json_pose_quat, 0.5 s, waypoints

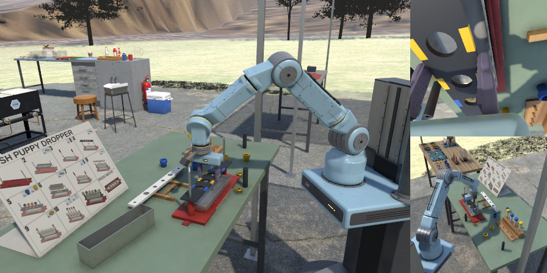R 628 -12 85, 0 -1 -100, 82 -57 0, 55. Camera 799 1012 596, -17 -93 -33, -98 19 -2
{"arm": {"position": [0.628, -0.012, 0.085], "rotation": [0.002, 0.887, 0.462, -0.003], "gripper": 0.055}}

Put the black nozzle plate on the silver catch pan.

{"arm": {"gripper": 0.066}}
